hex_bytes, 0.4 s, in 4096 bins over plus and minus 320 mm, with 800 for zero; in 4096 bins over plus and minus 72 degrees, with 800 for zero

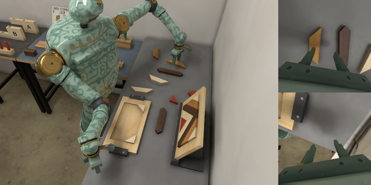R -202 968 455, -1 100 0, 42 1 -91, 60. L 282 1002 1286, 0 100 -1, -61 -1 -79, 61. Base. Camera 1063, 0 72 69, 100 0 0

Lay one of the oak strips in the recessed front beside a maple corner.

80080080080080080073B7D472D82D803805773727800800800
